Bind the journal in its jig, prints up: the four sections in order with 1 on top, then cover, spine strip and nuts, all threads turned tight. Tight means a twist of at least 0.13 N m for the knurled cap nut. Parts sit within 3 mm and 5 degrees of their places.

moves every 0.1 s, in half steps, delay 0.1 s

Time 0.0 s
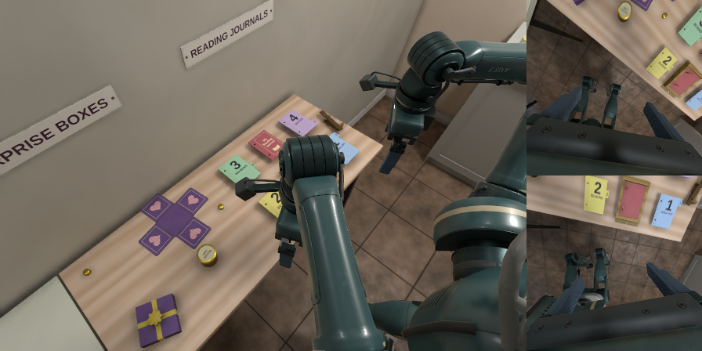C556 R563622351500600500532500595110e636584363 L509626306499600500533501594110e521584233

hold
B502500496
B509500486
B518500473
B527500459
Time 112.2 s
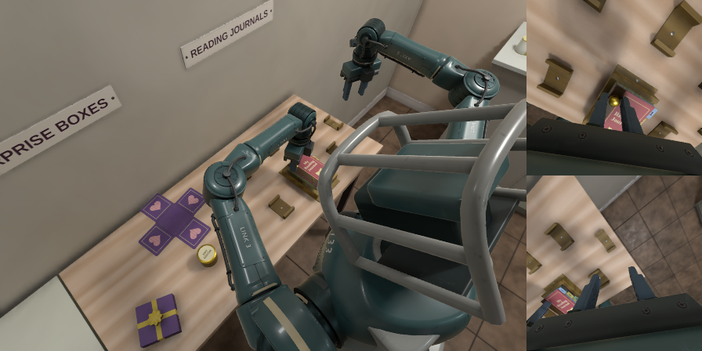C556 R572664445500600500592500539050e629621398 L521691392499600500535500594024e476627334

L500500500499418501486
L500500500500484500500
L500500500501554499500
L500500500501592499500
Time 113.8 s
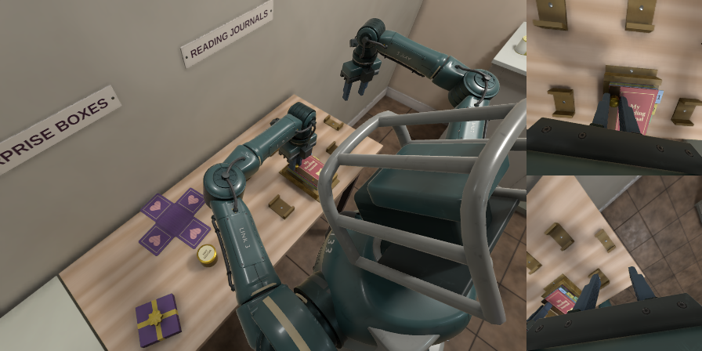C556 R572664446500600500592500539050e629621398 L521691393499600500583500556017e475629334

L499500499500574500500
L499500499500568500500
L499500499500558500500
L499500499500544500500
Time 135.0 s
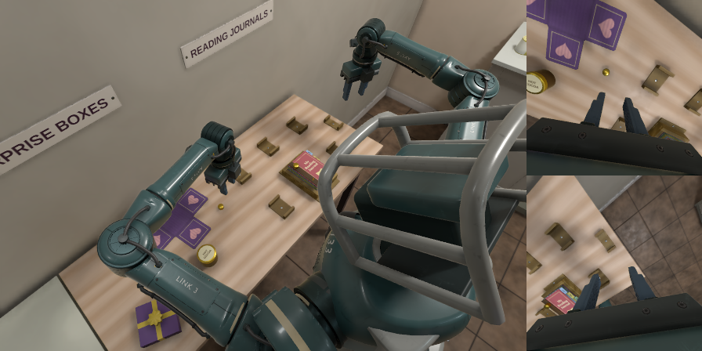C556 R572664445500600500592500539050e629621398 L467681366499600501544500590033e436622298

L480558492499474501500
L494556497500482500500e496520499
L500546500500490500500e499512501
L500530500
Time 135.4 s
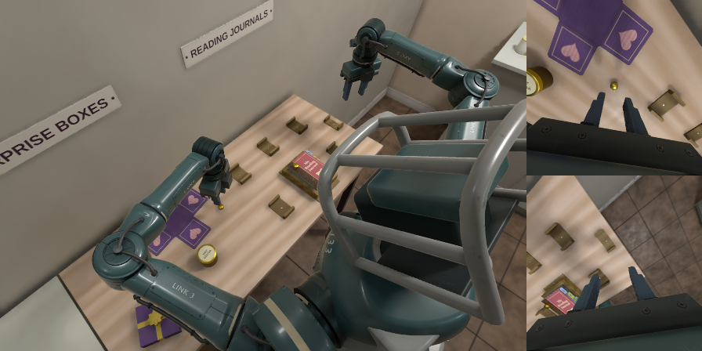C556 R572664445500600500592500539050e629621398 L462692363499600500525500597033e434627295

L500516500
hold
L501500501
hold
hold
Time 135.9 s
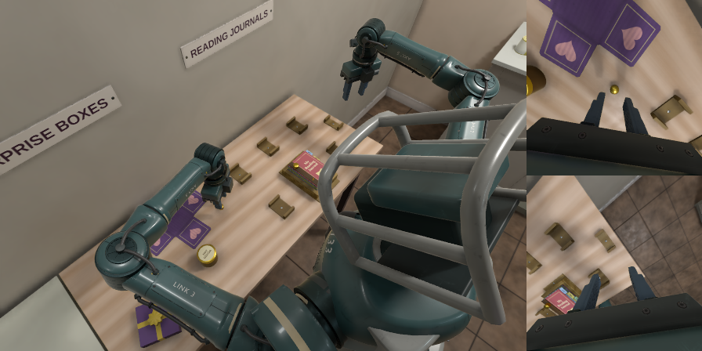C556 R572664445500600500592500539050e629621398 L462696363499600500524500597033e434628295

hold
L497508500500500500496
L494520500
L492532500
L492536500
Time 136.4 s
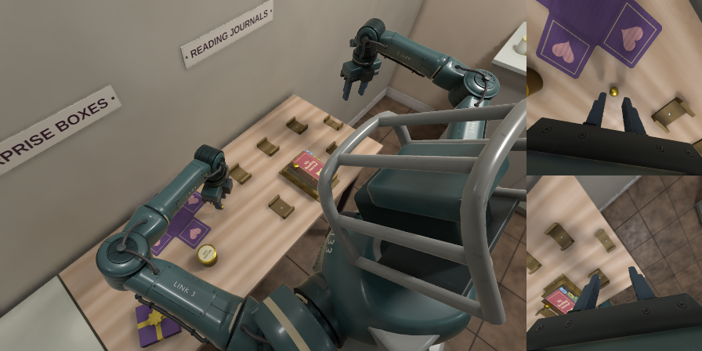C556 R572664445500600500592500539050e629621398 L462699363499600500524500597029e434629296

L494534500
L499528501
L500520500
L500514500
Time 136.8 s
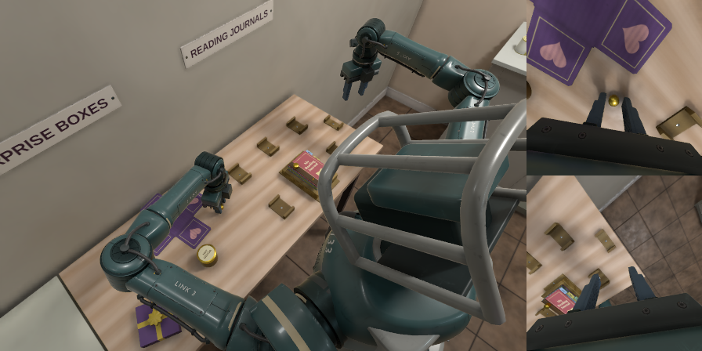C556 R572664445500600500592500539050e629621398 L461705363499600500524501597029e434632296

hold
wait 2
L500500500
L501494501500500500494
hold
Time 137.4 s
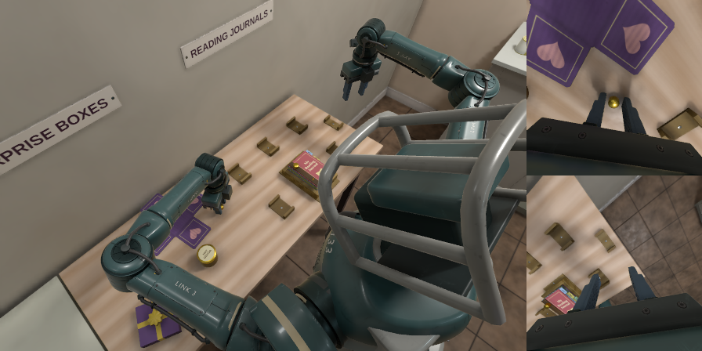C556 R572664445500600500592500539050e629621398 L461706363499600500524501597029e434633296

hold
hold
L500500500500500500486
hold
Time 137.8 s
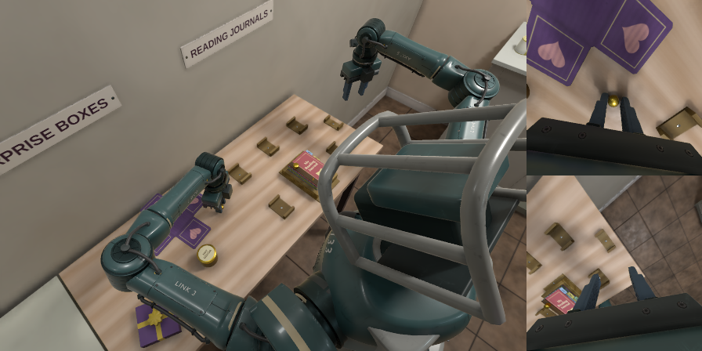C556 R572664445500600500592500539050e629621398 L461705363499600500524500597019e434633296

hold
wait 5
L500486500500498500500
L500470500500496500500
L500442500500492500500
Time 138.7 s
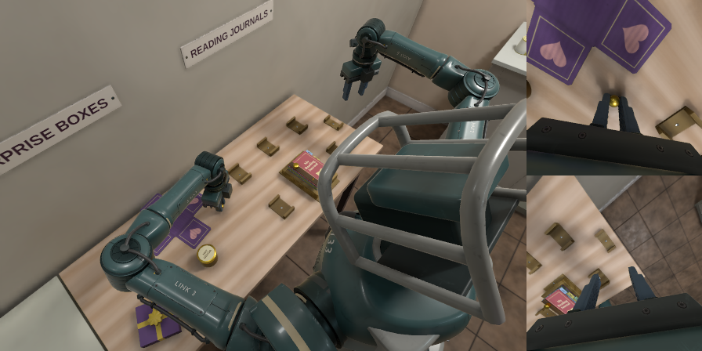C556 R572664446500600500592500539050e629621398 L461704363499600500523500597017e434632296

L501422499500486500500
L506410500500482500500
L516414501500478500500
L535436507499472499500e516460515
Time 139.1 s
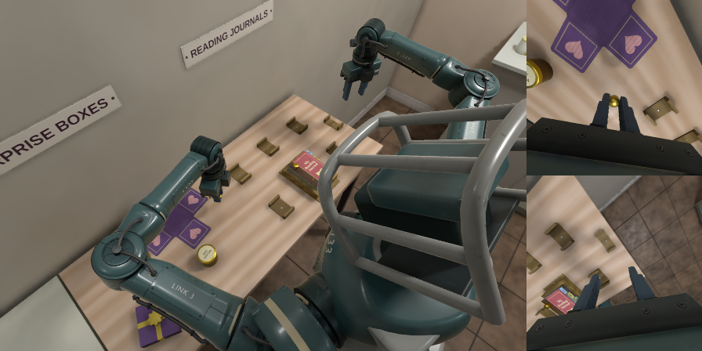C556 R572664445500600500592500539050e629621398 L462687363499600500512500599017e434626295

L554464511499468499500
L567484515500464500500
L571494516500462500500
L574498516500462500500
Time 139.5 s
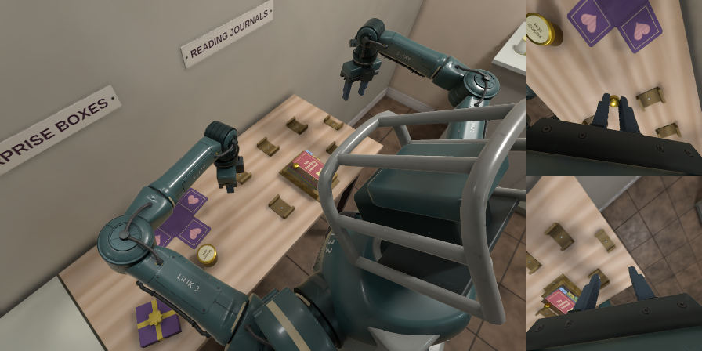C556 R572664445500600500592500539050e629621398 L473680366499600500488500599017e438619299

L574498516500462500500
L572496515500462500500
L571496516499462499500
L571498516499464499500
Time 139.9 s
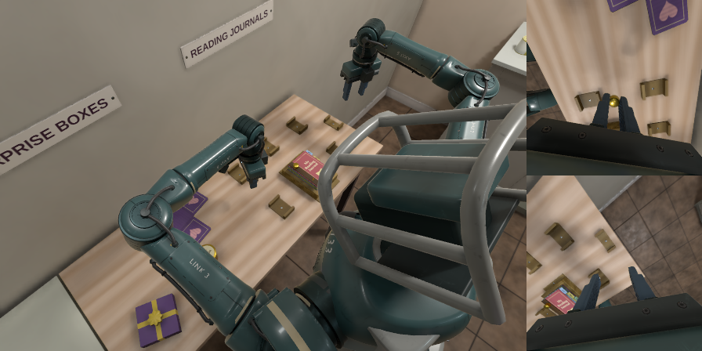C556 R572664445500600500592500539050e629621398 L488679370499600499461500592017e444617308

L571498516500464500500
L572496515501462499500
L572496515501462499500
L571498516500462500500
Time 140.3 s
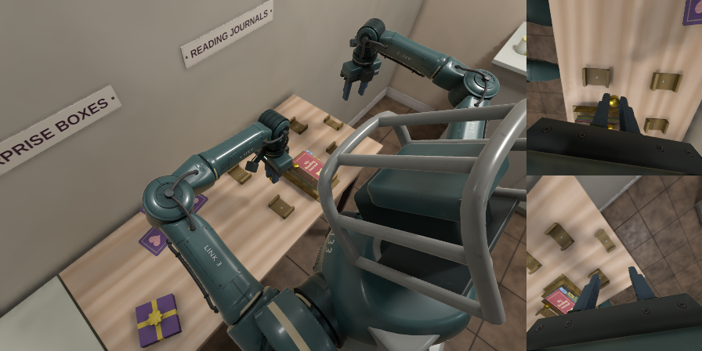C556 R572664445500600500592500539050e629621398 L503679373500600499438500578017e453615317

L571498516500462500500
L571498516500462500500
L572496515500462500500e560484531
L572496515500462500500
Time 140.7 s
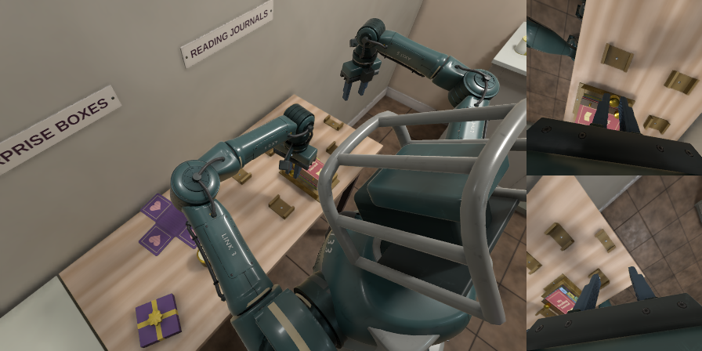C556 R572664445500600500592500539050e629621398 L519678377500600499419500558017e464614325

L569498515500464500500
L560498514500466500500
L545500511500468500500
L525504505501470499500
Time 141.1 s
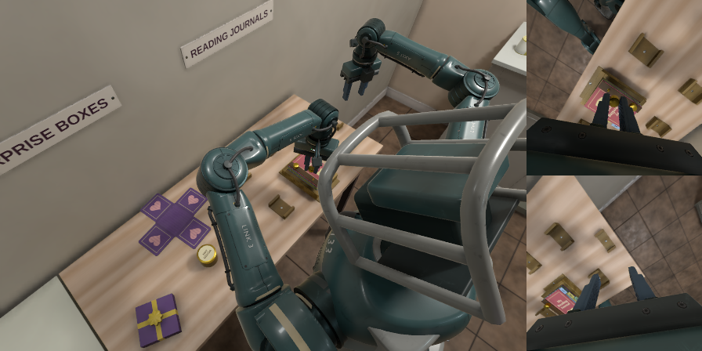C556 R572664446500600500592500539050e629621398 L532678380500600499406500535017e476612330

L507508501501474499500
L500514500500484500500
L500520500499490499500
L500516500499476499500
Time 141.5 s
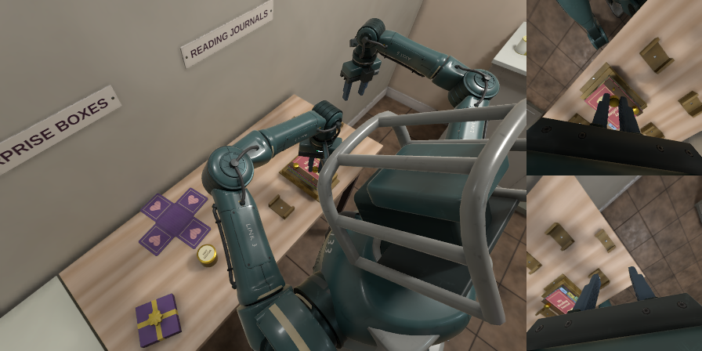C556 R572664445500600500592500539050e629621398 L534680380500600499402500520017e479612331

L499506499500452500500
L500500500499422501500
L500500500499400501500
L500500500499388501500
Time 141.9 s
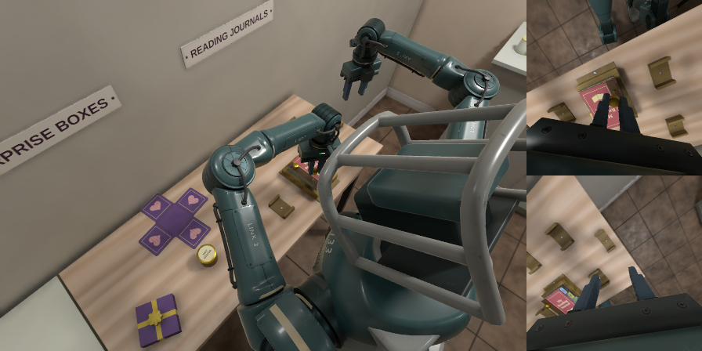C556 R572664445500600500592500539050e629621398 L534681380501600499403500477017e480611331

L500498500500386500500
L500498500500386500500
L501500501499386501500
L501500501499386501500
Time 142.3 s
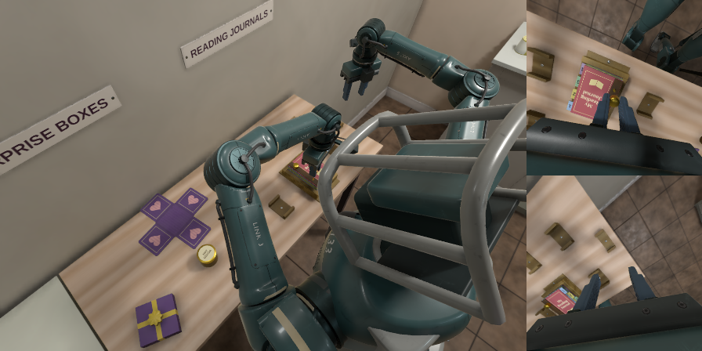C556 R572664445500600500592500539050e629621398 L534681380501600500451501413017e482606330

L500500500500392500500
L500500500500432500500
L500500500499474499500
hold
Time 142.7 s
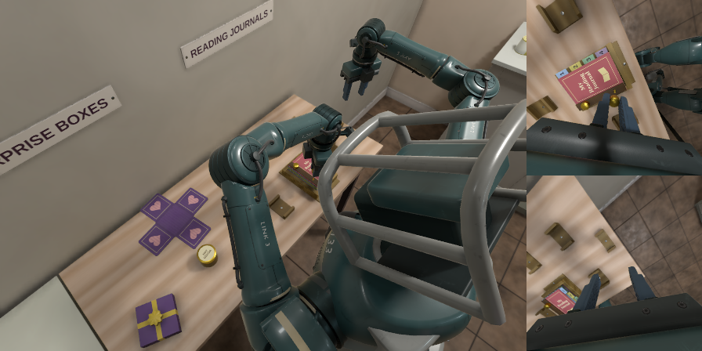C556 R572664445500600500592500539050e629621398 L534681380501600500510500401017e486601328

L500500500500500500500
hold
hold
L499510499
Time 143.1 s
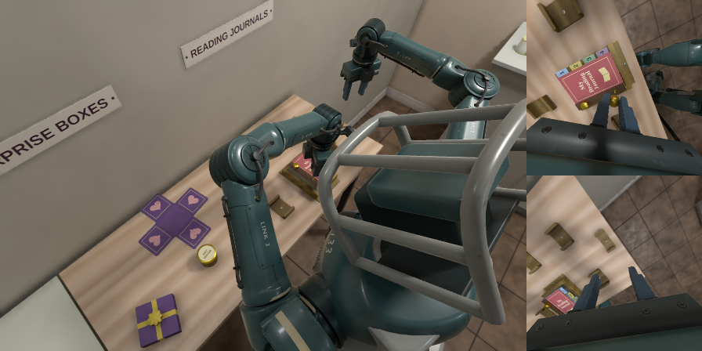C556 R572664445500600500592500539050e629621398 L534681380501600500511500401017e486601329

L500522497
L501530499
L501532501
L500526500
